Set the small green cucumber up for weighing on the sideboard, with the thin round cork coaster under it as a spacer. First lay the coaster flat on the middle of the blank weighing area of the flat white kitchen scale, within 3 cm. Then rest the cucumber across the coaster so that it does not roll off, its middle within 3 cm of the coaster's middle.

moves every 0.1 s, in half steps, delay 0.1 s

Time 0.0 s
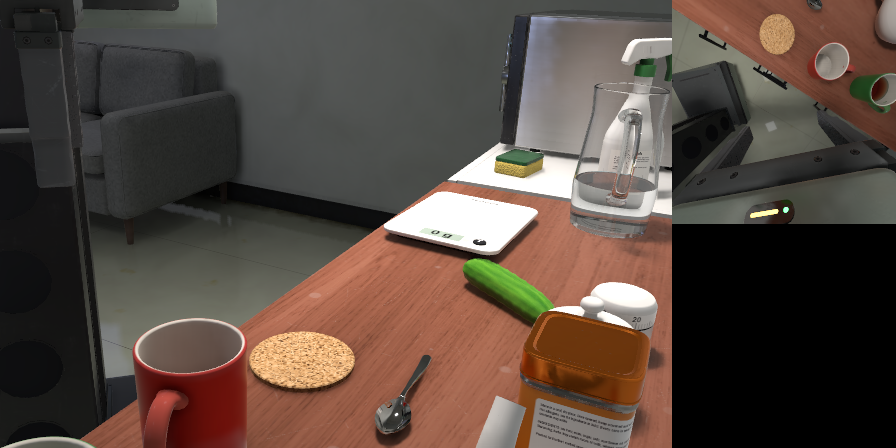C520 R443536381500600500529500404110e439468406

hold
R514500502500504500500
R538500505500512500500
R568500510500522500500
R594500513500532500500
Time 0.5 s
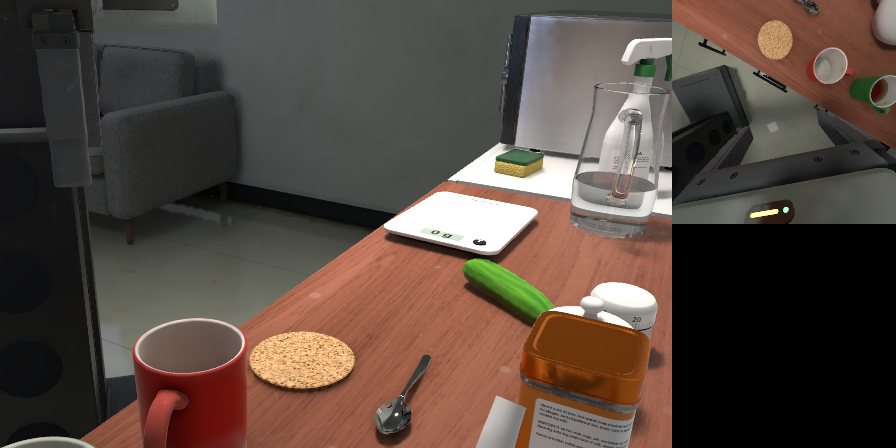C520 R451536382500600500520500402110e446468407

R608500516500538500500
R611500518500538500500
R611500518500538500500
R611500518500538500500
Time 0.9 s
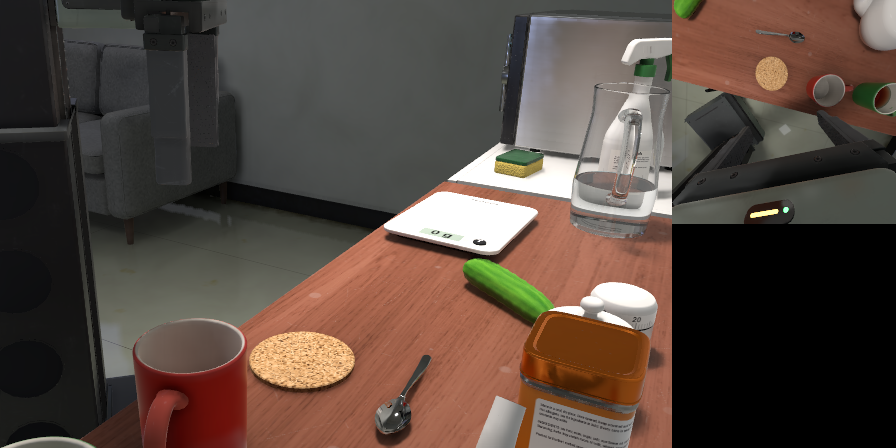C520 R471535385500600500496500400110e461468409

R596500513500532498500
R574500510500526498500
R546500508500516498500
R524500505500508498500
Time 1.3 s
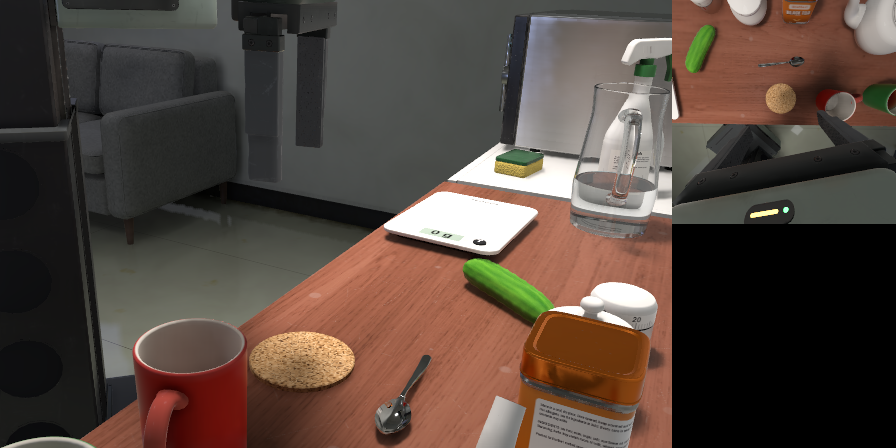C520 R489535388499600500474500403110e478468411

R508500500
hold
hold
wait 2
R500508500e500508498
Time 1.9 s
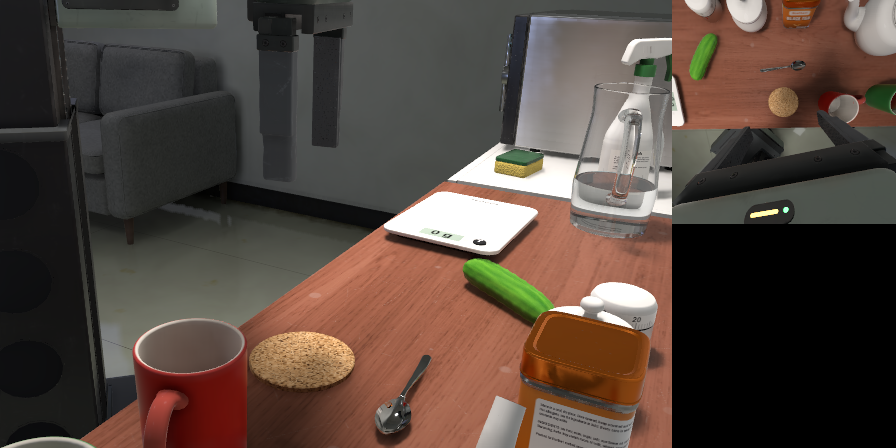C520 R491535388500600500472500404110e481468411

R500518500e502520498
R500532500e502532498
R500544500e502540498
R500554500e502546498
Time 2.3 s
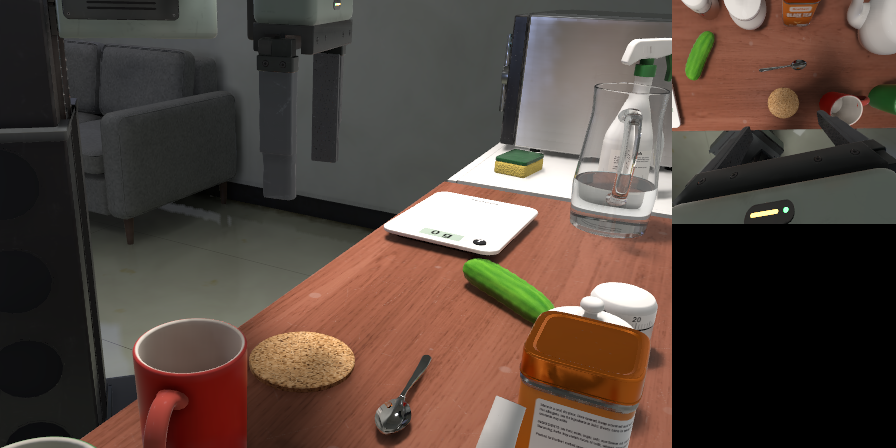C520 R491540388500600500472500404110e481472411

R500558500e502546498
R500558500e502546498
R500558500e502546498
R500558500e502546498
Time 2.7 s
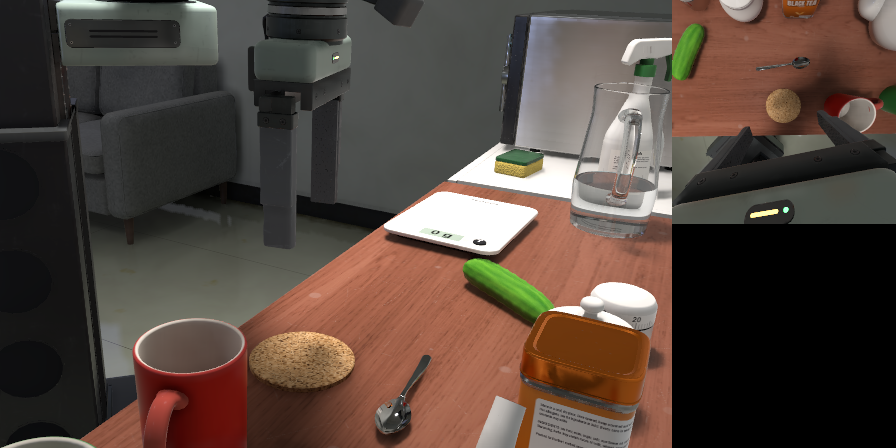C520 R491550388500600500472500404110e481482411

R500556500e502544498
R500558500e502546498
R500558500e502544498
R500558500e502546500
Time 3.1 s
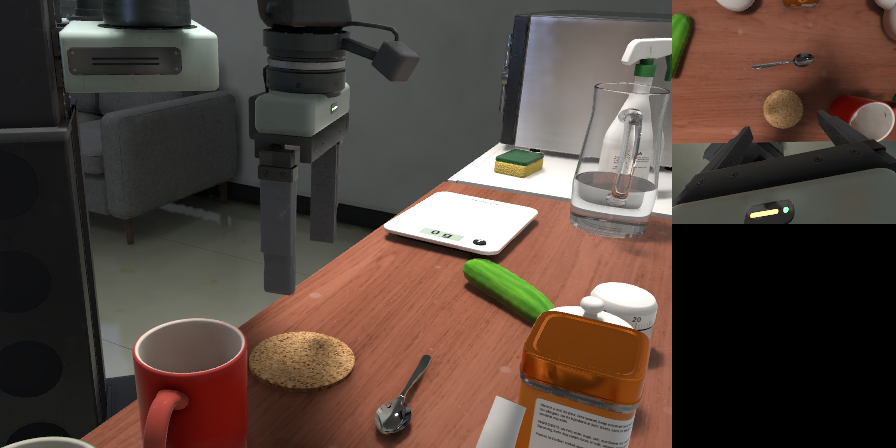C520 R491560388500600500472500404110e481492411

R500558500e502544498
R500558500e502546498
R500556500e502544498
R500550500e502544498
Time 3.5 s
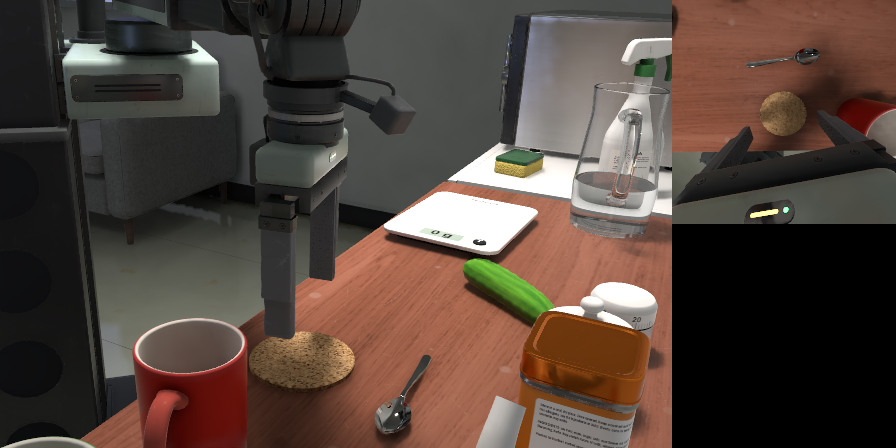C520 R491570388500600500472500404110e481502411

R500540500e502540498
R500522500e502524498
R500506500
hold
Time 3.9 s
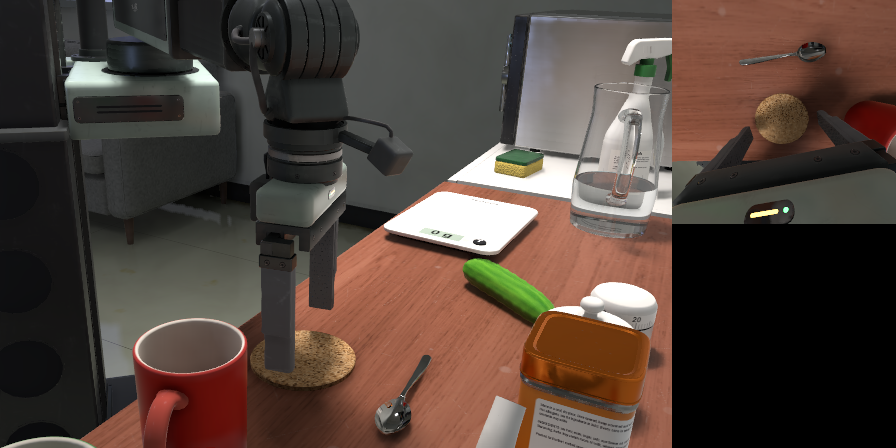C520 R491577388500600500472500404110e481510411

hold
hold
R506500512
R511500526
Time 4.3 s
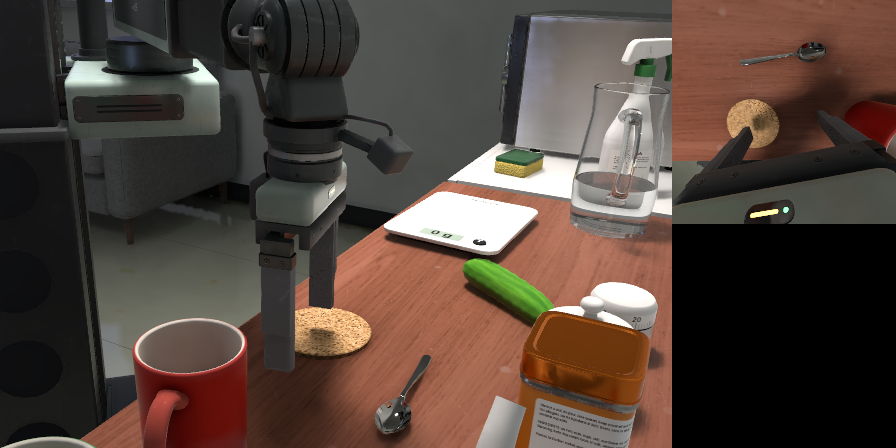C520 R491577388500600500472500404110e480510411

R517500543
R518500551
R516500547
R513500534
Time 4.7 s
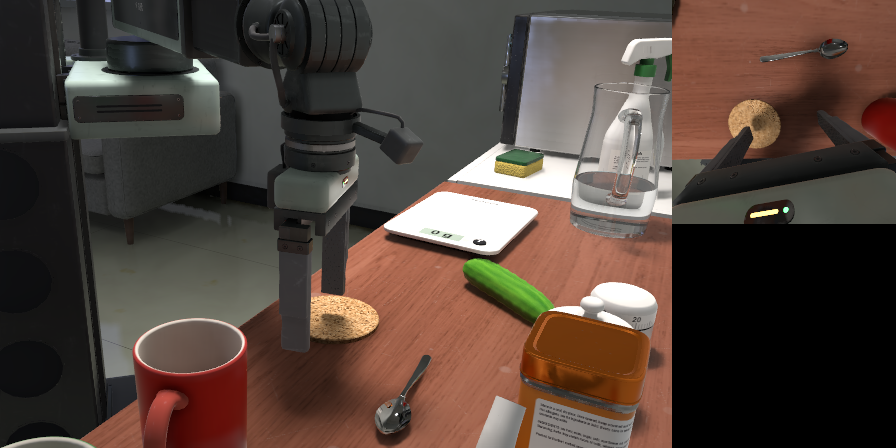C520 R495577398500600499472500404110e483510421

R507500520
R504500510
R502500504
hold
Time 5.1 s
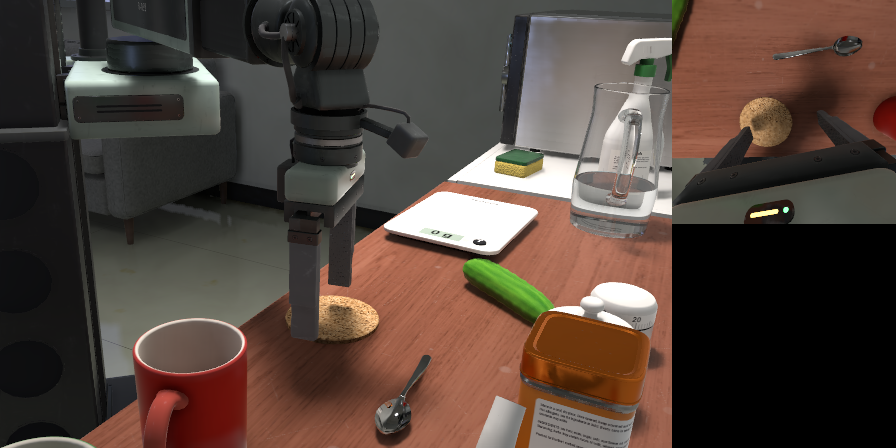C520 R496577401500600500472500404110e484510424

hold
R506500514
R509500530
R511500538
R511500534
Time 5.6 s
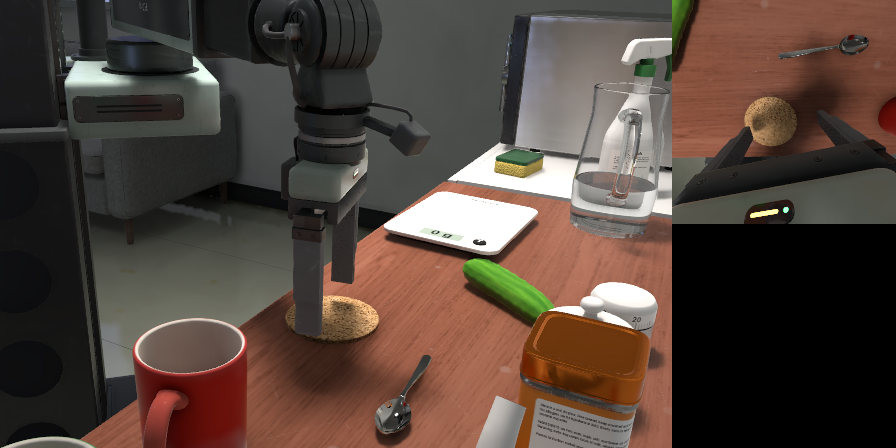C520 R497577404500600500472500404110e485510427

R507500524
R504500512
R502500504
hold
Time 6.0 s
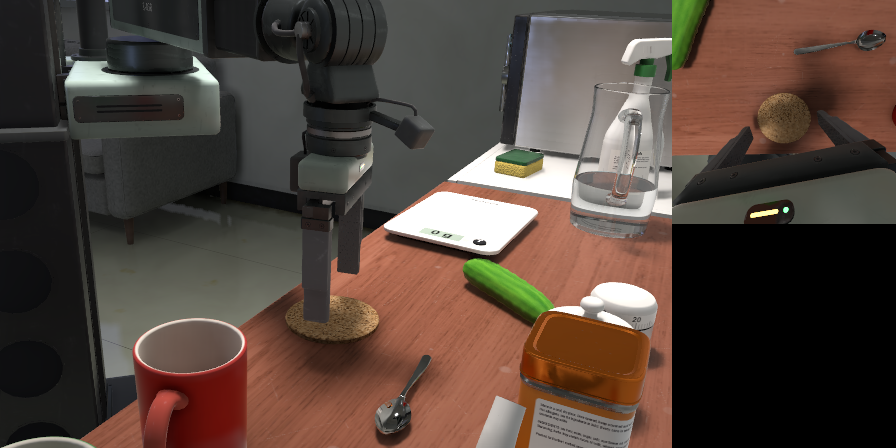C520 R499577410500600500472500404110e486510432

hold
hold
R500506500
R500518500e502518498
R500532500e502532498
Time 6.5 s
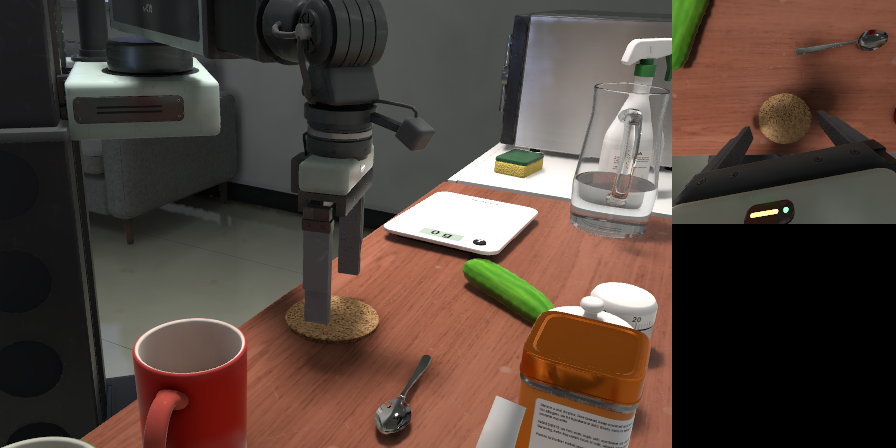C520 R499578410500600500472500404110e486510432

R500538500e502538498
R500530500e502530498
R500514500
hold
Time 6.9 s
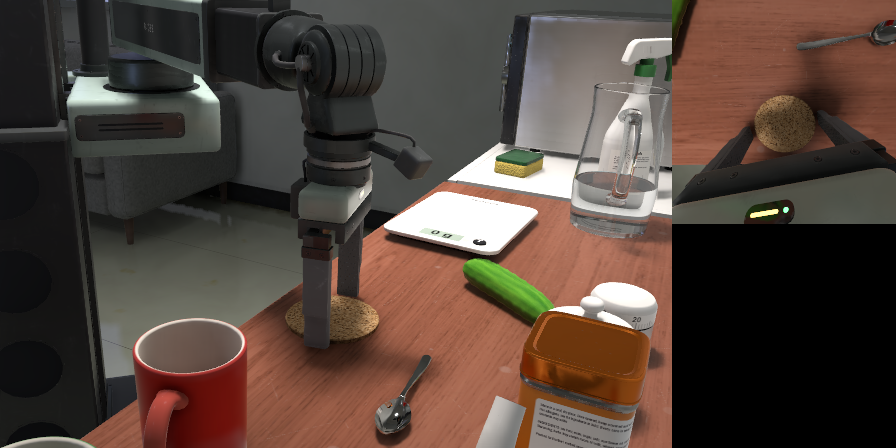C520 R499584410500600500472500404110e486517432

hold
R500498500500500500486
hold
hold
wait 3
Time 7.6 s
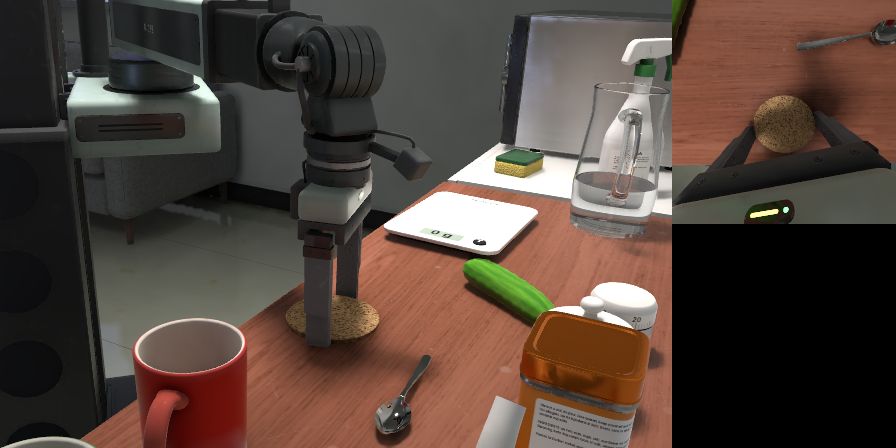C520 R499584410500600500472500404099e486517432

hold
R500500500500500500497
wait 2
R500498500
R500488500e502488500
R500470500e502472500
R500456500e502458500
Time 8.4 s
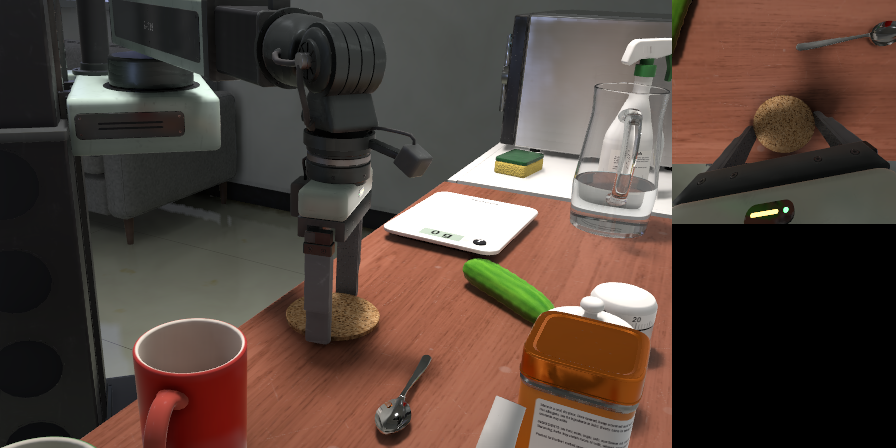C520 R499583410500600500472500404099e486517432

R500450500e502454500
R500454500e502456500
R500466500e502466500
hold
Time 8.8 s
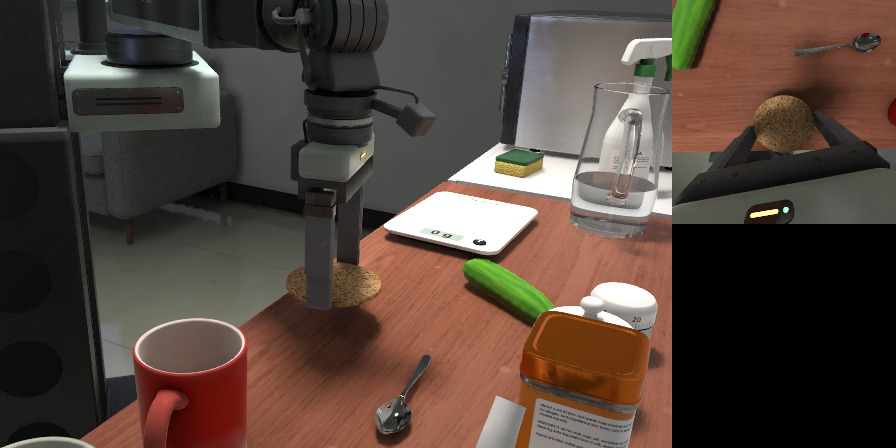C520 R499573410500600500472500404099e486507432

hold
R502502504
R513500518500506500500
R527500539500512500500
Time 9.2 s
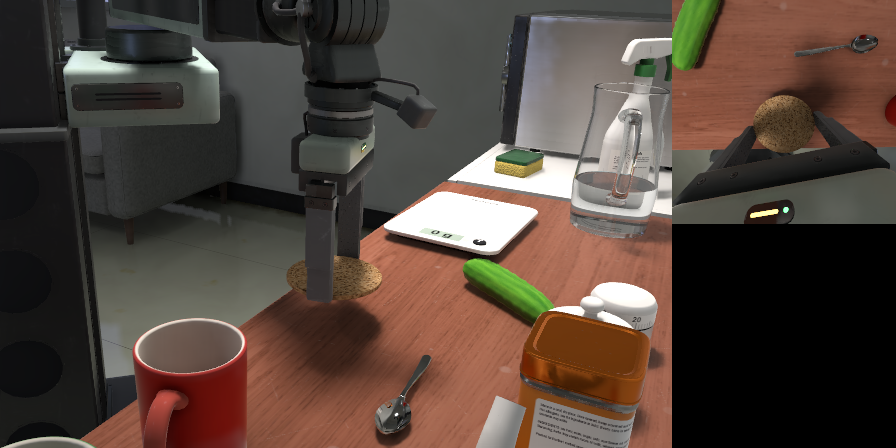C520 R500572411500600500471500404099e486505433

R542500563500518500500
R553500580500522500500
R559500588500526500500
R561500590500526500500
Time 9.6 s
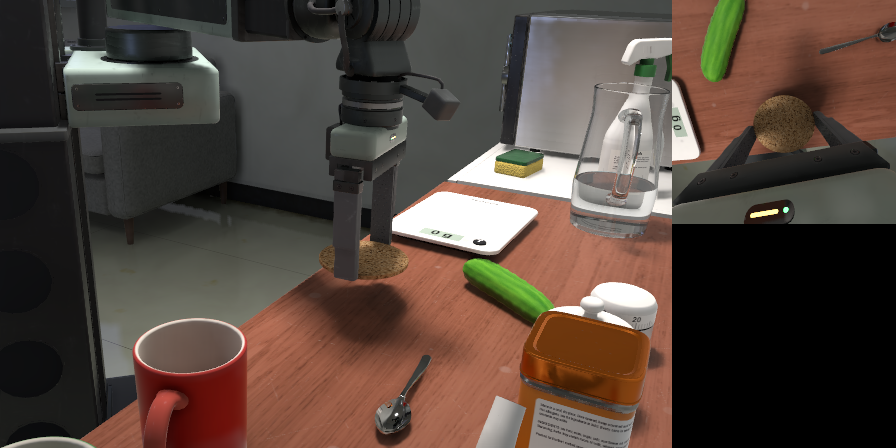C520 R509572425500600499459499409099e492505443

R561500590502526500500
R561500590502526500500
R561500588502526498500
R561500590500526498500
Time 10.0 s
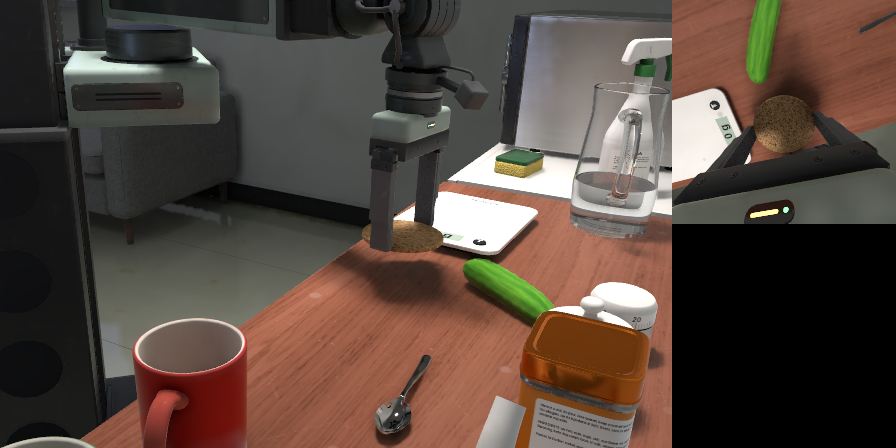C520 R522572444499600500442499419099e502505460

R561500588500524500500
R561500590502524500500
R561500588502526498500
R559500588502526498500
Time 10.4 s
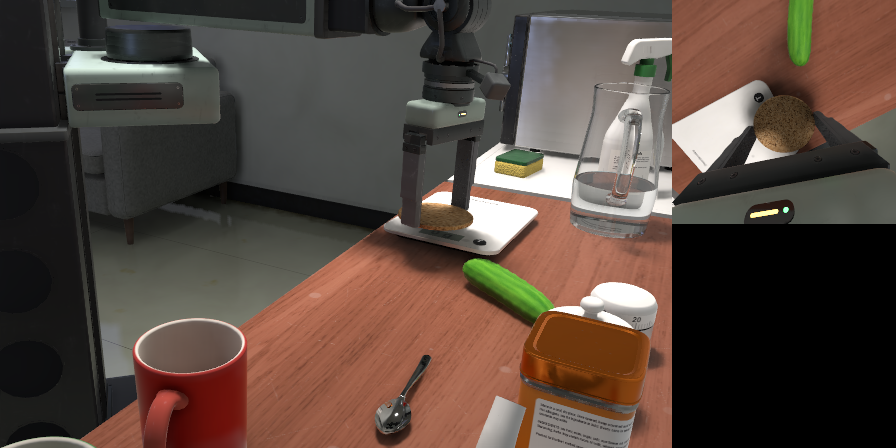C520 R534572463499600500428499431099e513505476

R561500590500526498500
R559500586500524498500
R550500572502520498500
R534500549502514500500
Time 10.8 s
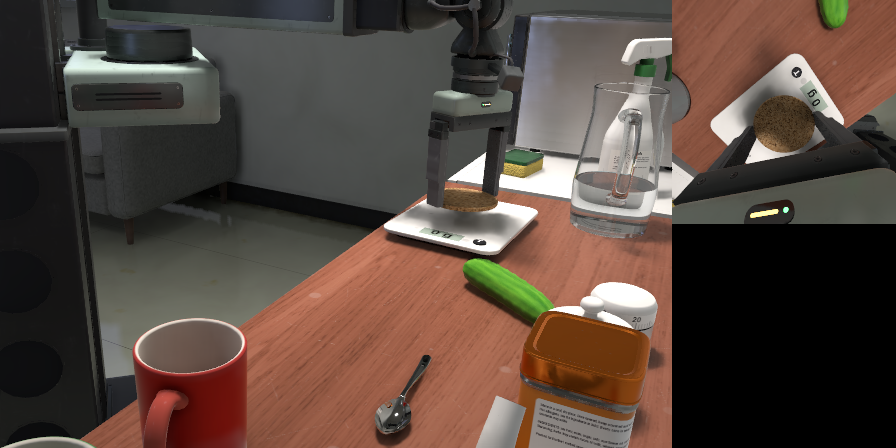C520 R547572482500600499416499445099e523505492

R519500527502508500500
hold
hold
hold
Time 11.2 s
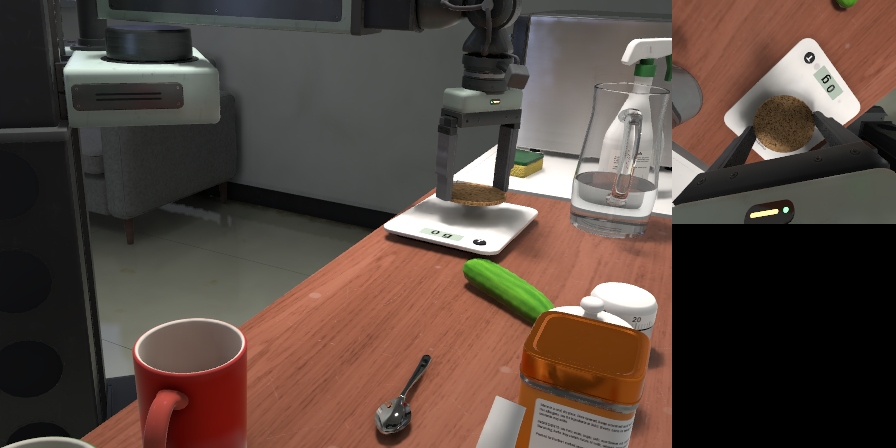C520 R550572487500600500413500450099e527505497

hold
R500510500e498510500
R500526500e498526500
R500536500e498538500
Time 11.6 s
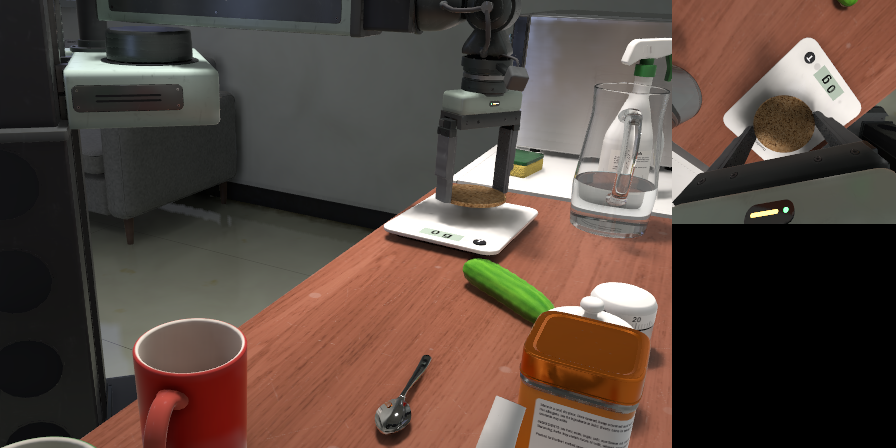C520 R550575487500600500413500450099e527508497

R500536500e498536500
R500524500e498524500
R500508500
hold
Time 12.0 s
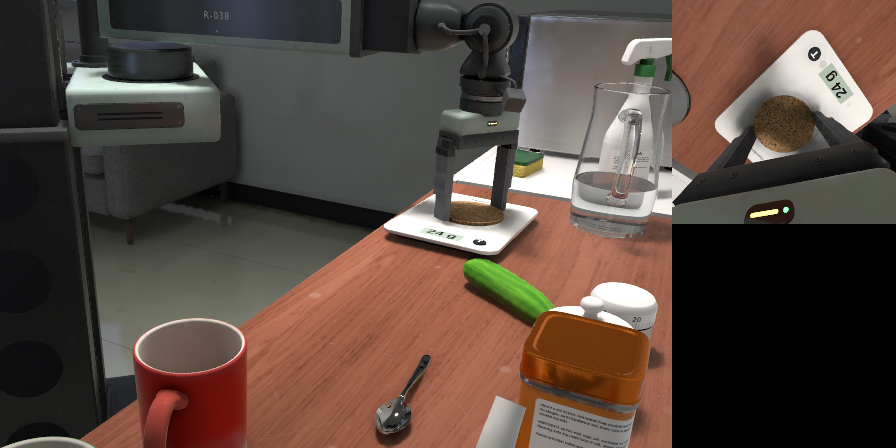C520 R550580487500600500413500450099e527513497

hold
R500498500500500500511
hold
hold
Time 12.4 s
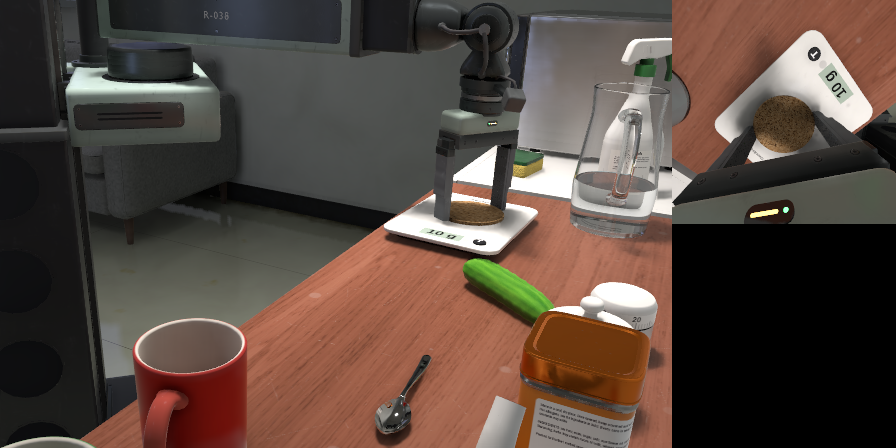C520 R550580487500600500414500450099e527513497

hold
hold
hold
hold
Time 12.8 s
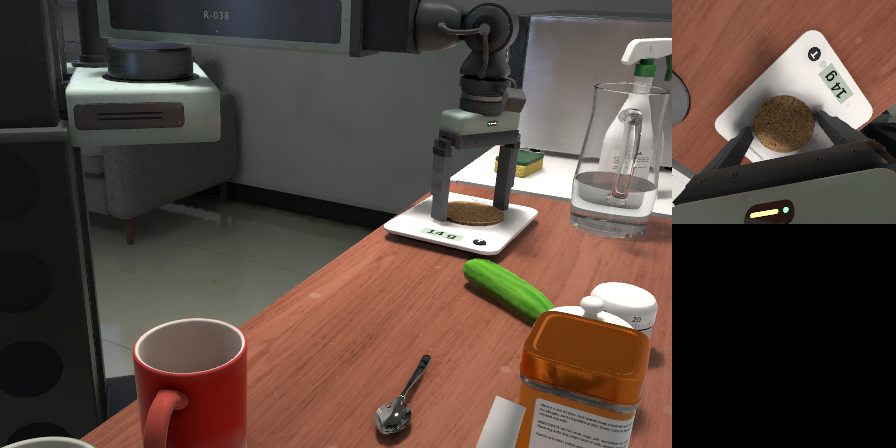C520 R550580487500600500414500450110e527513497

hold
R500494500
R500482500e498482500
R500466500e498468500
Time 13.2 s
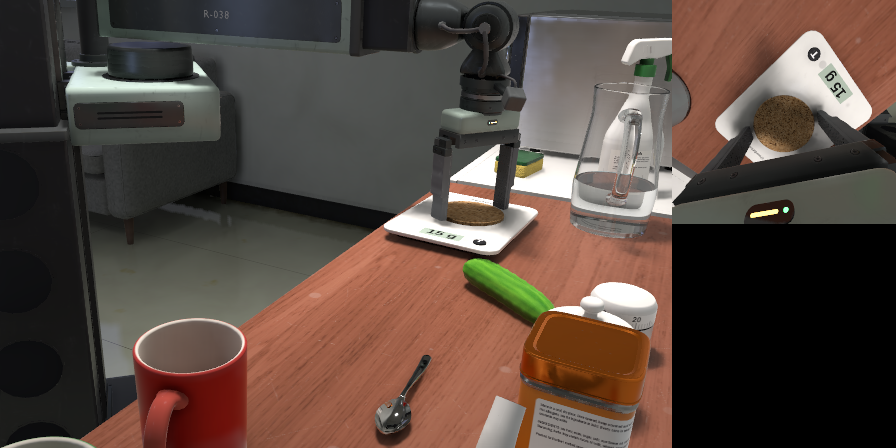C520 R550579487500600500414500450110e527513497

R500460500e498460500
R500466500e498466500
R500482500e498482500
hold
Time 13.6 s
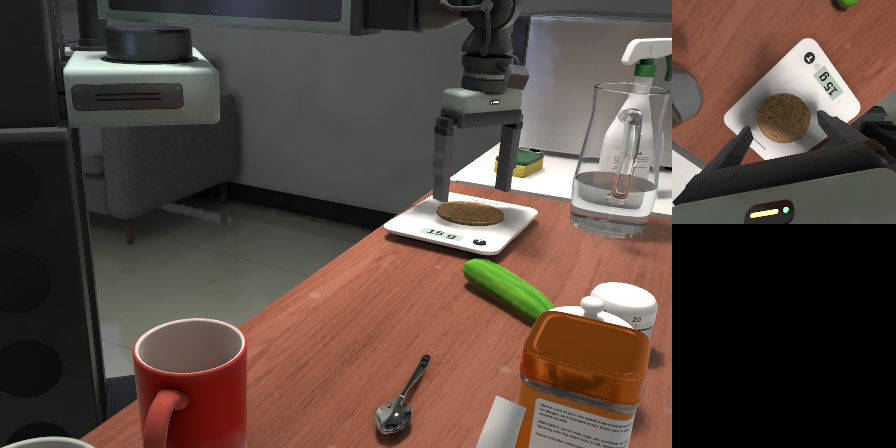C520 R550572487500600500413500450110e527505497

hold
R499502480500500500460
R499500456500500500460
R500500428500500500460
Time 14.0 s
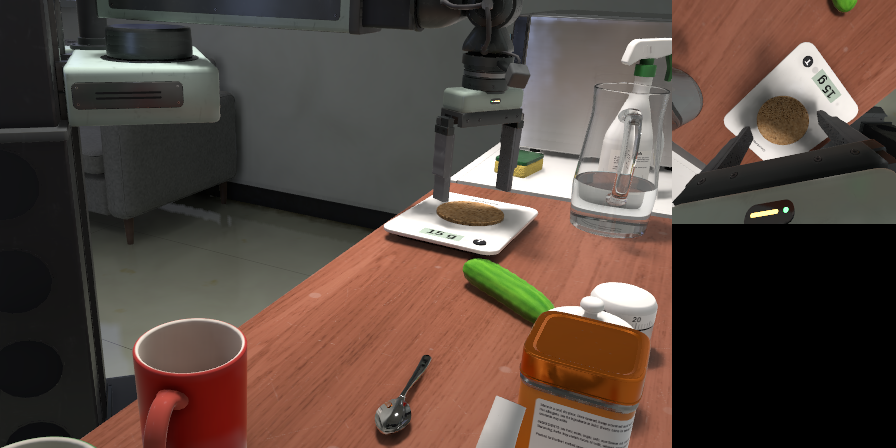C520 R550572484500600500414500450110e527505496

R501500410500500500460
R499500400500500500483
R499500400
R499498402
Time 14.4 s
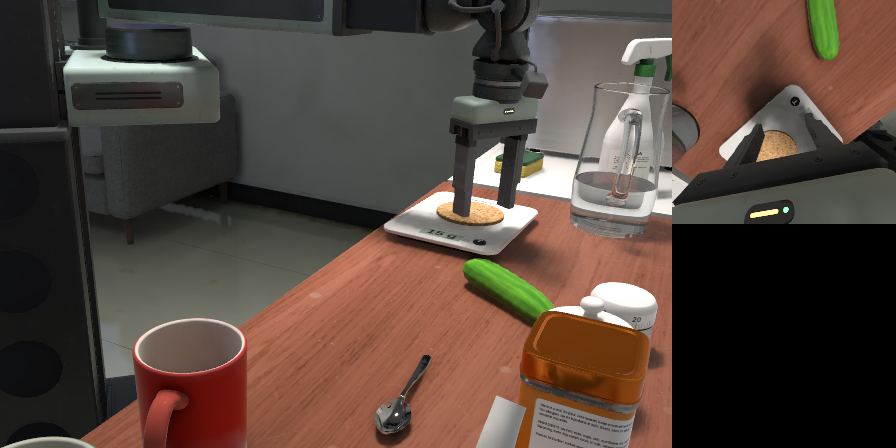C520 R550572465500600501414500450070e528505480

R501498400
R501500400
R499500400
R499500400
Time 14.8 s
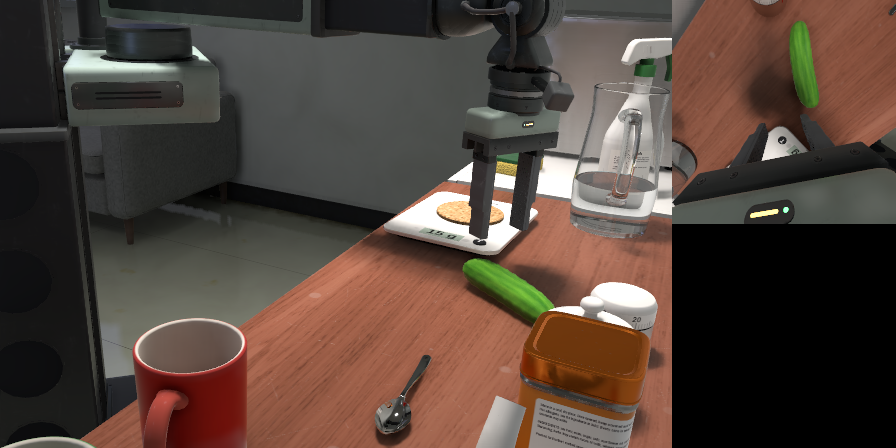C520 R550572444500600501414500450057e530505461

R499500404
R501500422
R500500444
R501500468
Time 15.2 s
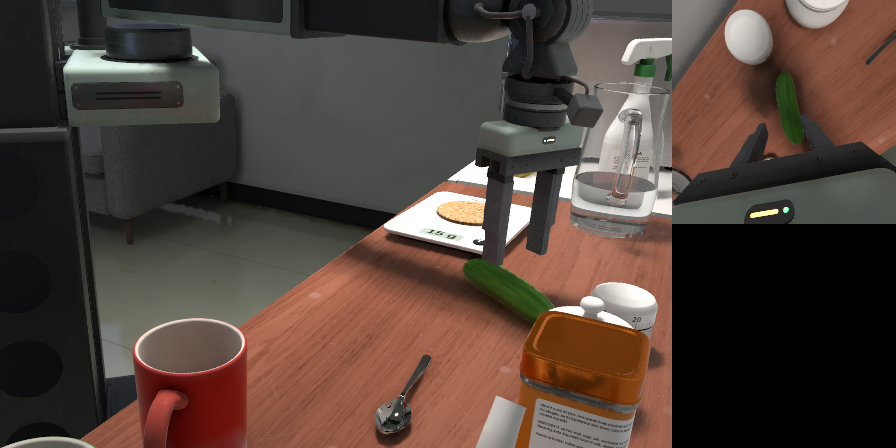C520 R550572425500600501414500450057e532505443

R499500484
hold
hold
hold
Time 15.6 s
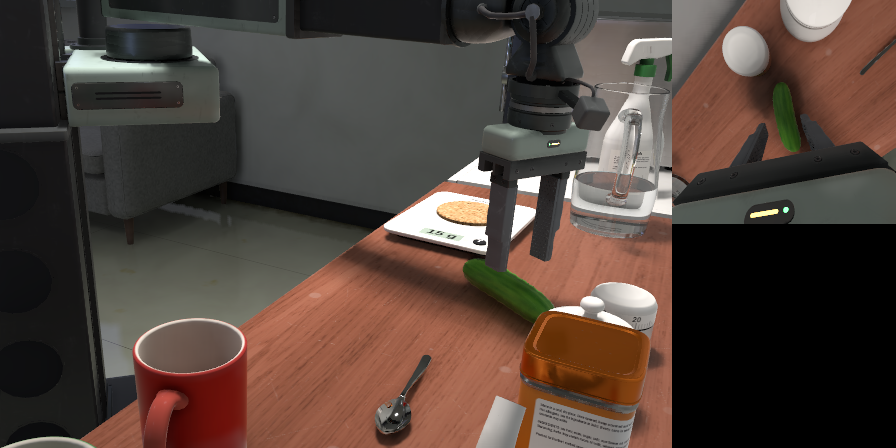C520 R550572422500600500414500450057e532505439

hold
R502510500e500510502
R502526500e500526500
R500542500e500540500
R500548500e498546502
